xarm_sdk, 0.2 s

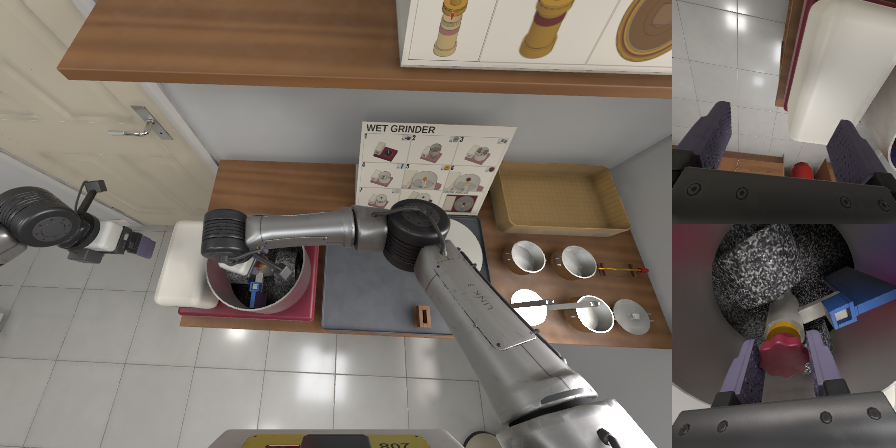R 359 191 1079, 0 1 -100, -95 31 0, 42. L 371 460 1132, 0 0 -100, -5 -100 0, 94. Base. Head 0 69. Camera 216 0 1672, 36 0 -93, 0 -100 0
right.set_servo_cartesian([359.3, 191.3, 1079.3, -179.9, 0.4, -108.1])
right.set_gripper_position(383)
left.set_servo_cartesian([371.0, 460.1, 1132.1, 179.9, 0.0, -2.7])
left.set_gripper_position(848)
base.move(0.0, 0.0, 0.0)
head.move(0.0, 68.7)

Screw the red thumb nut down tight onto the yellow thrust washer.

right.set_servo_cartesian([359.3, 189.4, 1078.2, -179.9, 0.4, -136.6])
right.set_gripper_position(293)
left.set_servo_cartesian([370.4, 459.3, 1131.6, 179.9, 0.0, -2.7])
base.move(0.1, 0.0, 0.0)
